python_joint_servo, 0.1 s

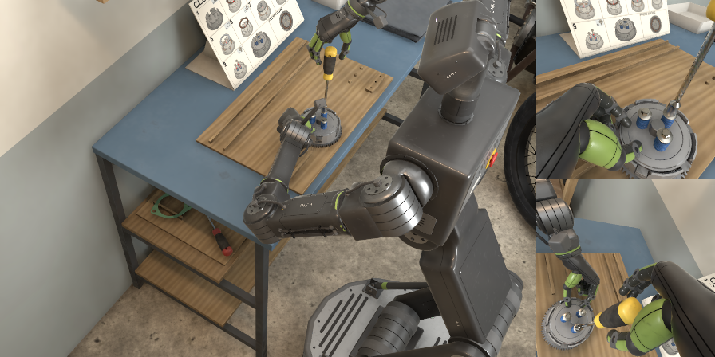R joints 122 73 -117 120 99 -52 -1, 425 -244 277, 1 -1 -100, 70 71 0, 49, tips 15 15 125, 23 79 126, 7 79 125, -10 40 66, -21 39 59. L joints 52 11 -84 85 -146 35 -101, 441 -182 57, -21 -61 -76, -94 33 0, 11, tips 18 -28 124, 17 -64 125, 7 -44 73, -10 -41 65, -21 -39 59. Torso joints 466. Base. Camera -167 980 1434, 34 -53 -78, -84 -55 1
right.servo_j([2.135, 1.276, -2.045, 2.098, 1.730, -0.907, -0.012])
right.gripper.move(0.049)
right.move_thumb(0.015, 0.015, 0.125)
right.move_index(0.023, 0.079, 0.126)
right.move_middle(0.007, 0.079, 0.125)
right.move_ring(-0.010, 0.040, 0.066)
right.move_little(-0.021, 0.039, 0.059)
left.servo_j([0.907, 0.186, -1.460, 1.482, -2.555, 0.610, -1.764])
left.gripper.move(0.011)
left.move_thumb(0.018, -0.028, 0.124)
left.move_index(0.017, -0.064, 0.125)
left.move_middle(0.007, -0.044, 0.073)
left.move_ring(-0.010, -0.041, 0.065)
left.move_little(-0.021, -0.039, 0.059)
torso.move(0.466)
base.move(0.000, 0.000, 0.000)

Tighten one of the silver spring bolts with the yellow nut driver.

right.servo_j([1.908, 1.242, -1.811, 1.936, 2.020, -1.039, -0.578])
right.move_index(0.024, 0.079, 0.126)
left.servo_j([0.902, 0.184, -1.467, 1.470, -2.553, 0.612, -1.767])
left.gripper.move(0.013)
left.move_thumb(0.016, -0.027, 0.124)
left.move_index(0.016, -0.066, 0.125)
left.move_middle(0.007, -0.044, 0.072)
left.move_ring(-0.010, -0.041, 0.064)
left.move_little(-0.021, -0.039, 0.058)
